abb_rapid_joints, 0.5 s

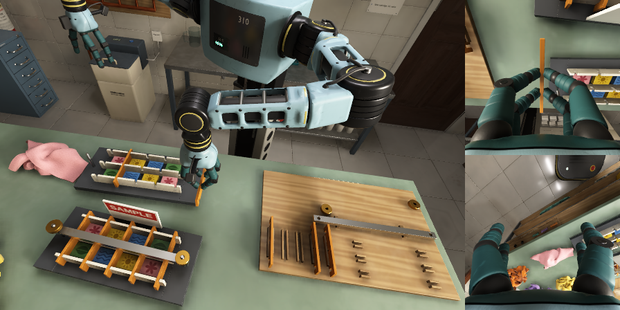R joints 130 84 -115 118 -79 101 125, 383 -361 1096, 0 0 -100, 0 100 0, 112, tips 19 -66 131, 19 66 131, -19 66 131, -19 -66 131. L joints 100 44 -106 103 -85 82 -2, 468 177 984, -2 3 -100, 50 -86 -3, 0, tips 19 7 131, 19 -9 130, -19 -9 130, -19 7 131. Torso joints 738. Base. Camera 734 432 1500, -56 -35 -75, -60 80 7
T_ROB_R: MoveAbsJ [129.9,83.8,-114.7,118.2,-79.3,101.3,124.6], vmax, fine, tool0;
T_ROB_R: g_MoveTo 111.7;
T_ROB_R: Set_thumb [18.6,-65.9,131.1];
T_ROB_R: Set_index [18.6,65.8,131.2];
T_ROB_R: Set_middle [-18.6,65.8,131.2];
T_ROB_R: Set_ring [-18.6,-65.8,131.2];
T_ROB_L: MoveAbsJ [100.1,44.2,-106.0,103.1,-85.1,81.6,-2.3], vmax, fine, tool0;
T_ROB_L: g_MoveTo 0.0;
T_ROB_L: Set_thumb [18.7,7.0,130.5];
T_ROB_L: Set_index [18.6,-8.7,130.3];
T_ROB_L: Set_middle [-18.6,-9.0,130.3];
T_ROB_L: Set_ring [-18.6,6.8,130.6];
Set_torso [738.3];
Set_base [0.0,0.0,0.0];

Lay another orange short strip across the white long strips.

T_ROB_R: MoveAbsJ [129.7,84.0,-114.8,118.4,-79.5,101.0,124.6], vmax, fine, tool0;
T_ROB_R: Set_thumb [18.6,-65.8,131.2];
T_ROB_R: Set_index [18.6,65.7,131.2];
T_ROB_R: Set_middle [-18.6,65.7,131.2];
T_ROB_R: Set_ring [-18.6,-65.7,131.2];
T_ROB_L: MoveAbsJ [94.8,9.2,-102.4,73.4,-82.1,82.0,3.7], vmax, fine, tool0;
T_ROB_L: Set_thumb [18.7,-13.2,119.1];
T_ROB_L: Set_index [18.6,20.9,111.5];
T_ROB_L: Set_middle [-18.6,18.8,112.3];
T_ROB_L: Set_ring [-18.6,-22.5,111.1];
Set_torso [740.7];
